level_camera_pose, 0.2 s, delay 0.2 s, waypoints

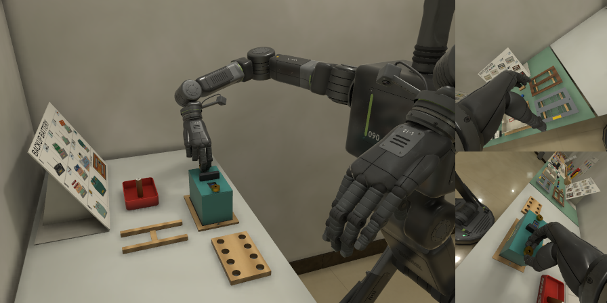R -76 505 994, 0 100 1, 30 1 -95, 17, tips 13 29 124, 23 61 125, 7 61 125, -10 41 57, -21 41 52. L 183 288 394, 0 100 0, 91 0 42, 96, tips 15 12 123, 21 -106 124, 4 -106 125, -13 -107 122, -28 -104 102. Base. Camera 627, 0 42 91, 100 0 0
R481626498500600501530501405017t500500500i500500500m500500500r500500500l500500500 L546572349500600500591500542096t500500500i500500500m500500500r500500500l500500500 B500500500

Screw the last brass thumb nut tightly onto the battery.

R481626498500600500485500401002t503514496i499495499m499492497r499501499
